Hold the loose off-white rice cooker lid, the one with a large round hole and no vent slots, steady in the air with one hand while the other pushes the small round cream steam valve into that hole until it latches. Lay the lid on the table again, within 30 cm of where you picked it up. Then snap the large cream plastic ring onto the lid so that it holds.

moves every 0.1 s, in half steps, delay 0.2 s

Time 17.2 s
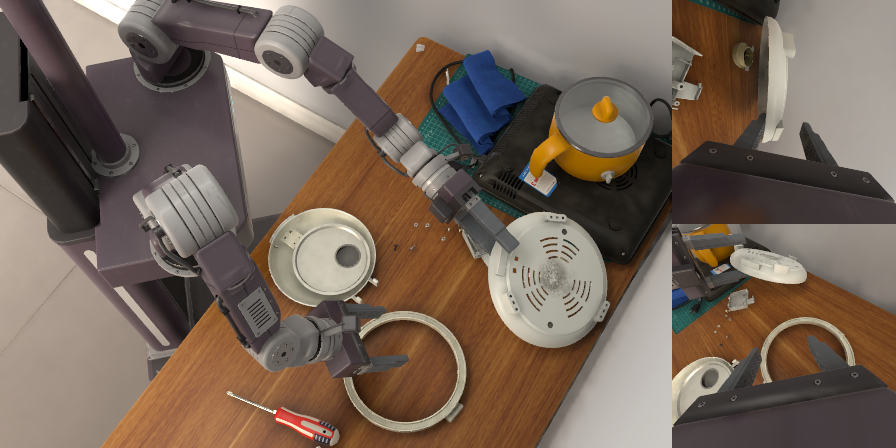C563 R499828358563573526538500408080e439721365 L549820391565524428516403483060e461761460

L525434487490496490500
L527432485488494488514
L527434485488494488500
L527438483488494490500
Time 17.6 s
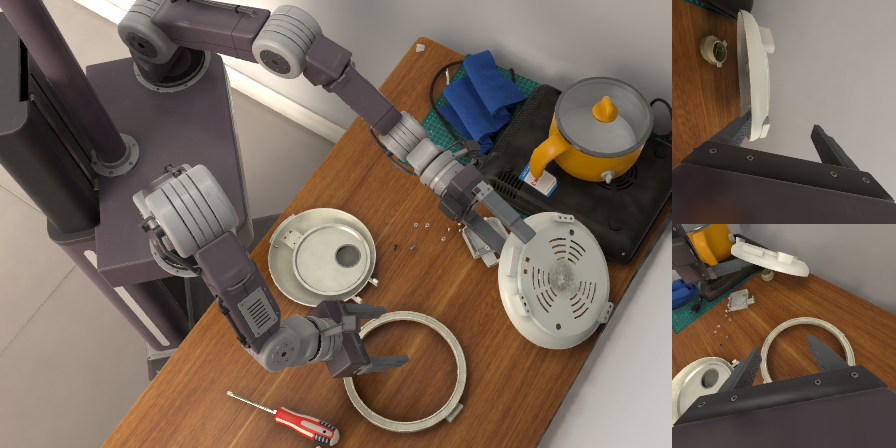C563 R499828358563573526538500408080e439721365 L554808388568516428511401489096e461760460

L529446483492496492500
L529458483496496496500
L527466485498496498500
L523476487498496498500
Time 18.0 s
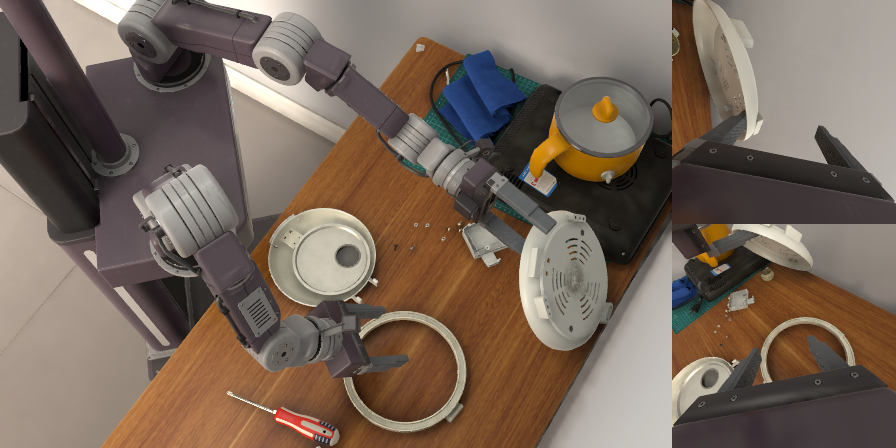C563 R499828358563573526538500408080e439721365 L560796384571506430504400496110e461763458

L516484491498496498500
L510488494
L504492498
hold
